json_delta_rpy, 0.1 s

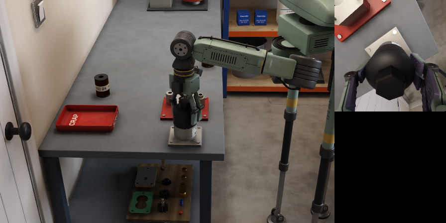R 678 138 93, -1 0 -100, -55 84 0, 77. Base. Camera 1102 1392 916, -24 -82 -52, -95 30 -4

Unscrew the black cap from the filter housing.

{"arm": {"position": {"x": -0.4, "y": 1.0, "z": 1.1}, "rotation": {"roll": -0.1, "pitch": -0.1, "yaw": 11.6}, "grip": 0.53}}
